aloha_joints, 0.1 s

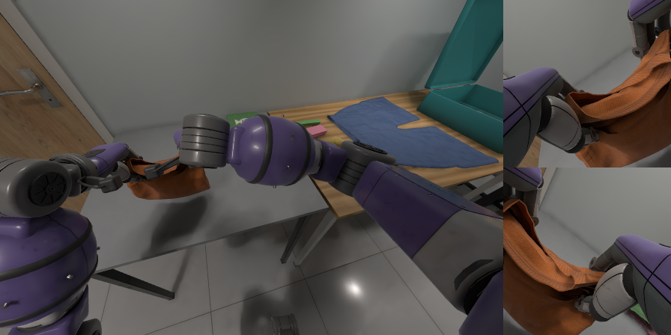R joints 92 18 -71 115 24 -87 66, 515 80 967, 23 12 -97, 92 29 26, 3, tips 17 39 124, 24 57 125, 4 57 125, -13 52 122. L joints 45 18 0 137 17 -100 15, 493 206 967, 26 -5 -96, -97 0 -26, 1, tips 17 -39 124, 27 -56 126, 3 -56 125, -12 -51 121. Torso joints 404. Base. Head -11 47. Camera 174 -16 1284, 67 -13 -73, -20 -98 0
[0.791, 0.311, -0.002, 2.388, 0.290, -1.738, 0.268, 0.02, 0.017, -0.039, 0.124, 0.027, -0.056, 0.126, 0.003, -0.056, 0.125, -0.012, -0.051, 0.121, 1.614, 0.314, -1.233, 2.010, 0.413, -1.517, 1.149, 0.03, 0.017, 0.039, 0.124, 0.024, 0.057, 0.125, 0.004, 0.057, 0.125, -0.013, 0.052, 0.122, 0.404, 0.000, 0.000, 0.000, -0.200, 0.821]

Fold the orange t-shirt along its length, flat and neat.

[0.792, 0.310, -0.004, 2.395, 0.288, -1.744, 0.270, 0.00, 0.019, -0.070, 0.109, 0.020, -0.039, 0.118, 0.004, -0.046, 0.120, -0.012, -0.050, 0.121, 1.614, 0.317, -1.232, 2.018, 0.414, -1.521, 1.151, 0.00, 0.019, 0.069, 0.109, 0.020, 0.039, 0.117, 0.004, 0.048, 0.121, -0.013, 0.052, 0.122, 0.404, 0.043, 0.025, 0.042, -0.197, 0.821]
